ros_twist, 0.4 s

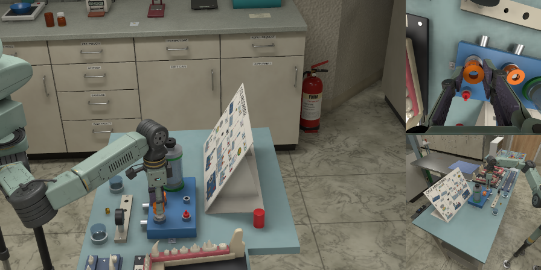R 675 138 103, -1 0 -100, -68 73 1, 33. Base. Camera 1444 -910 1090, -43 75 -50, 87 49 -3

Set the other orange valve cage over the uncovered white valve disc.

twist: {linear: {x: 0.000, y: 0.001, z: -0.008}, angular: {x: 0.00, y: 0.00, z: 0.00}}
gripper: {position: 0.031}
cmd_vel: {linear: {x: 0.000, y: 0.000}, angular: {z: 0.000}}
